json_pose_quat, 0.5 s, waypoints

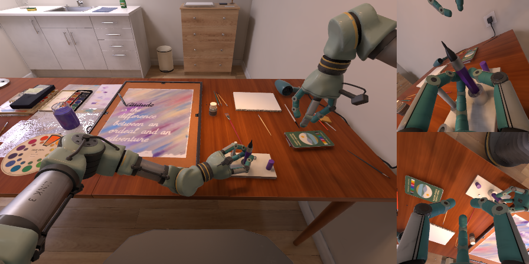R 536 -325 979, 0 0 -100, 5 100 0, 34, tips 0 -25 146, 22 13 147, -22 13 147. L 517 -168 839, 46 -89 0, -89 -46 0, 11, tips 0 20 146, 6 -8 143, -7 -8 142. Base. Head 0 42. Camera 110 -2 1310, 74 0 -67, 0 -100 0
{"right": {"position": [0.536, -0.325, 0.979], "rotation": [0.001, 0.023, 1.000, 0.002], "gripper": 0.034, "thumb": [0.000, -0.025, 0.146], "index": [0.022, 0.013, 0.147], "middle": [-0.022, 0.013, 0.147]}, "left": {"position": [0.517, -0.168, 0.839], "rotation": [0.369, 0.604, -0.368, 0.603], "gripper": 0.011, "thumb": [0.000, 0.020, 0.146], "index": [0.006, -0.008, 0.143], "middle": [-0.007, -0.008, 0.142]}, "base": [0.000, 0.000, 0.000], "head": [-0.001, 0.732]}

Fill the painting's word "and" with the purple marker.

{"right": {"position": [0.536, -0.325, 0.980], "index": [0.021, 0.013, 0.147], "middle": [-0.021, 0.013, 0.147]}, "left": {"position": [0.517, -0.166, 0.849], "rotation": [0.369, 0.604, -0.367, 0.604], "gripper": 0.000, "thumb": [0.000, -0.002, 0.134], "index": [-0.012, 0.007, 0.129], "middle": [0.008, 0.005, 0.130]}}
